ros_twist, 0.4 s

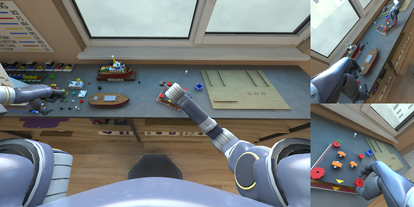R 483 -154 58, 1 0 -100, 71 -71 0, 28, tips 14 24 125, 24 68 125, 6 67 125, -10 42 57, -22 41 53. L 344 420 232, 0 -1 -100, -88 48 0, 21, tips 17 -22 107, 17 -72 108, 6 -43 74, -10 -40 66, -21 -39 60. Base. Head 0 57. Camera 102 1 632, 54 0 -84, 0 -100 0

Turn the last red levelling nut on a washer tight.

right_twist: {linear: {x: 0.001, y: -0.001, z: 0.001}, angular: {x: 0.00, y: 0.02, z: 1.85}}
right_gripper: {position: 0.034}
right_thumb: {thumb_x: 0.000, thumb_y: -0.003, thumb_z: 0.000}
right_index: {index_x: 0.000, index_y: 0.004, index_z: 0.000}
right_middle: {middle_x: 0.000, middle_y: 0.003, middle_z: -0.001}
right_ring: {ring_x: 0.002, ring_y: -0.005, ring_z: 0.016}
right_little: {little_x: -0.002, little_y: -0.002, little_z: 0.007}
left_twist: {linear: {x: -0.001, y: -0.001, z: 0.001}, angular: {x: 0.00, y: 0.00, z: 0.00}}
left_gripper: {position: 0.021}
left_thumb: {thumb_x: 0.000, thumb_y: 0.000, thumb_z: 0.000}
left_index: {index_x: 0.000, index_y: 0.000, index_z: 0.000}
left_middle: {middle_x: 0.000, middle_y: 0.000, middle_z: 0.000}
left_ring: {ring_x: 0.000, ring_y: 0.000, ring_z: 0.000}
left_little: {little_x: 0.000, little_y: 0.000, little_z: 0.000}
cmd_vel: {linear: {x: 0.000, y: 0.000}, angular: {z: 0.000}}
head: {pan: 0.00, tilt: 0.00}
